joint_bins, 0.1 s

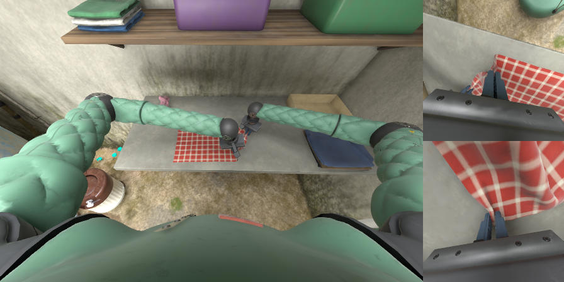R joints 60 49 -87 104 63 -75 97, 706 -241 833, 3 0 -100, 63 78 2, 10. L joints 70 24 -99 122 55 -71 102, 518 -126 933, 10 -28 -95, 2 96 -28, 3. Torso joints 823. Base. Head 0 55. Camera 136 -3 1571, 57 0 -82, 0 -100 0

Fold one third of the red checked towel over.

128 127 128 128 128 127 128 11 128 128 128 128 128 128 128 2 128 128 128 128 128 128
